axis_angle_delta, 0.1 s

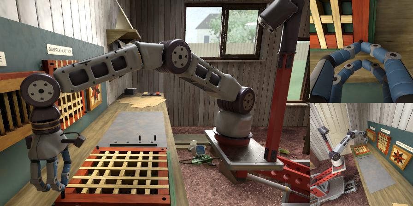R 922 408 934, 0 1 -100, 0 100 1, 0, tips 19 -6 146, 18 6 147, -18 7 146, -18 -5 146. Camera 657 808 1245, 1 -97 -23, -100 -1 0

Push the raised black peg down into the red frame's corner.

position: 0.1 -0.1 -0.5; thumb: 0.0 0.5 -0.2; index: 0.0 -0.9 -0.4; middle: 0.0 -0.7 -0.3; ring: 0.0 0.7 -0.3
